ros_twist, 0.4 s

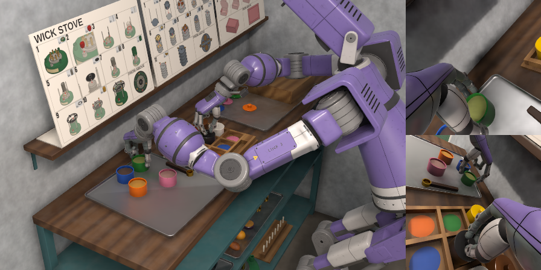R 542 39 60, 0 0 -100, 71 71 0, 7, tips 15 35 124, 24 57 125, 7 57 125, -10 42 56. L 661 275 40, 0 0 -100, -92 39 0, 60, tips 15 -9 125, 24 -84 126, 6 -84 126, -10 -40 66. Base. Camera -151 1377 924, 40 -76 -51, -88 -47 1

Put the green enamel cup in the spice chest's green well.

right_twist: {linear: {x: -0.001, y: -0.001, z: -0.014}, angular: {x: 0.00, y: 0.00, z: 0.00}}
right_gripper: {position: 0.008}
right_thumb: {thumb_x: -0.003, thumb_y: -0.042, thumb_z: 0.012}
right_index: {index_x: 0.005, index_y: 0.022, index_z: 0.007}
right_middle: {middle_x: 0.001, middle_y: 0.020, middle_z: 0.008}
right_ring: {ring_x: 0.000, ring_y: 0.000, ring_z: 0.000}
left_twist: {linear: {x: 0.001, y: 0.000, z: -0.005}, angular: {x: 0.00, y: 0.00, z: 0.00}}
left_gripper: {position: 0.049}
left_thumb: {thumb_x: 0.000, thumb_y: -0.004, thumb_z: 0.000}
left_index: {index_x: 0.000, index_y: 0.008, index_z: 0.000}
left_middle: {middle_x: 0.000, middle_y: 0.011, middle_z: 0.000}
left_ring: {ring_x: 0.000, ring_y: 0.000, ring_z: 0.000}
cmd_vel: {linear: {x: 0.000, y: 0.000}, angular: {z: 0.000}}
